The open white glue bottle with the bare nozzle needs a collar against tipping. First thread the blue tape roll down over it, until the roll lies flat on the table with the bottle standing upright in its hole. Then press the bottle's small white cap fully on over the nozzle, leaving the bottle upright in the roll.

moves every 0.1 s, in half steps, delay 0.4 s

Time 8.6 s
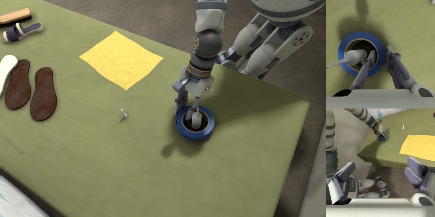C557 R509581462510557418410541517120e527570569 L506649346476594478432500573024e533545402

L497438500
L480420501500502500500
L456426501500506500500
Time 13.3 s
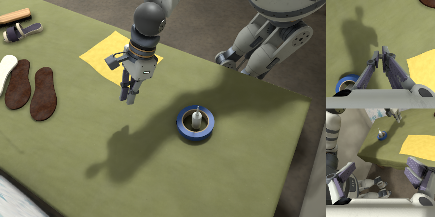C557 R509581462510557418410541517120e527570569 L471625346465591479448500586008e532547406

L600492498500494497500
L585496497503494497500
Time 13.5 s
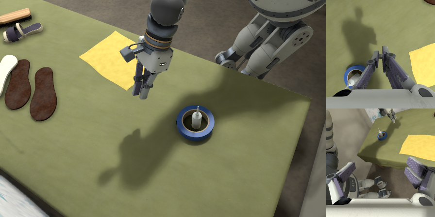C557 R509581462510557418410541517120e527570569 L482620346466591479447500585008e537540409

L566500497
L549502498e513488503
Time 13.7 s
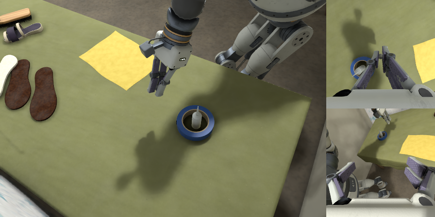C557 R509581462510557418410541517120e527570569 L493619345466591477444500583008e542534410

L530502499e503498508
L511500499498500499500
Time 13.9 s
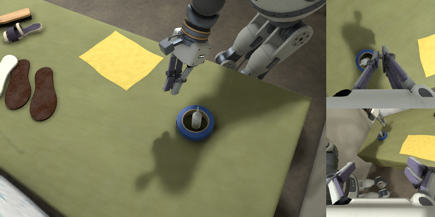C557 R509581462510557418410541517120e527570569 L502618345467592477443500582008e546530411

hold
L501500498
